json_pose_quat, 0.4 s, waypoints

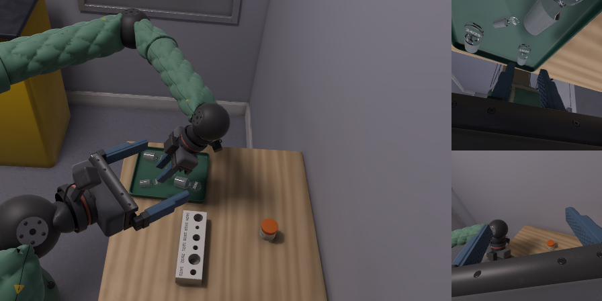R 659 -158 408, 79 60 -12, 60 -80 -4, 110. L 639 109 70, -54 -7 -84, 14 -99 0, 35. Camera 698 -588 955, 9 66 -75, 99 -2 11
{"right": {"position": [0.659, -0.158, 0.408], "rotation": [0.226, -0.713, -0.224, -0.625], "gripper": 0.110}, "left": {"position": [0.639, 0.109, 0.070], "rotation": [0.019, 0.956, 0.067, -0.284], "gripper": 0.035}}

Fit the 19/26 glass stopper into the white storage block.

{"right": {"position": [0.659, -0.158, 0.409]}, "left": {"position": [0.639, 0.109, 0.063], "rotation": [0.019, 0.956, 0.070, -0.284]}}
